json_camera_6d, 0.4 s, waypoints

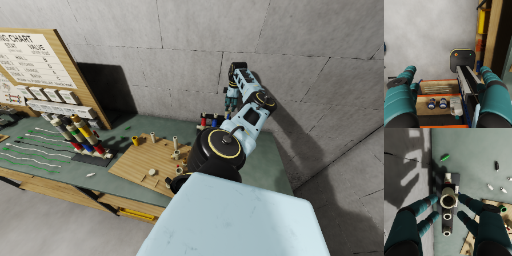R 229 -129 785, 0 74 68, -14 67 -73, 36, tips 18 -26 131, 19 26 131, -19 26 131, -19 -26 131. L -301 379 -16, 0 73 68, 27 -65 71, 112, tips 19 66 131, 19 -66 131, -19 -66 131, -19 66 131. Base. Head -74 43. Camera 663, 0 -73 -68
{"right": {"position": [0.229, -0.129, 0.785], "rotation": [0.990, 0.094, -0.105, -0.141, 0.671, -0.728], "gripper": 0.036, "thumb": [0.018, -0.026, 0.131], "index": [0.019, 0.026, 0.131], "middle": [-0.019, 0.026, 0.131], "ring": [-0.019, -0.026, 0.131]}, "left": {"position": [-0.301, 0.379, -0.016], "rotation": [-0.964, -0.180, 0.197, 0.266, -0.654, 0.708], "gripper": 0.112, "thumb": [0.019, 0.066, 0.131], "index": [0.019, -0.066, 0.131], "middle": [-0.019, -0.066, 0.131], "ring": [-0.019, 0.066, 0.131]}, "base": [0.000, 0.000, 0.000], "head": [-1.300, 0.747]}

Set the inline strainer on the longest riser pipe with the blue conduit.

{"right": {"position": [0.223, -0.129, 0.782], "rotation": [0.987, 0.105, -0.118, -0.158, 0.668, -0.727], "gripper": 0.037, "thumb": [0.018, -0.027, 0.131], "index": [0.019, 0.026, 0.131], "middle": [-0.019, 0.026, 0.131], "ring": [-0.019, -0.026, 0.131]}, "left": {"position": [-0.301, 0.379, -0.016], "rotation": [-0.964, -0.180, 0.196, 0.266, -0.655, 0.707], "gripper": 0.112, "thumb": [0.019, 0.066, 0.131], "index": [0.019, -0.066, 0.131], "middle": [-0.019, -0.066, 0.131], "ring": [-0.019, 0.066, 0.131]}, "base": [0.001, 0.000, -0.001], "head": [-1.297, 0.747]}
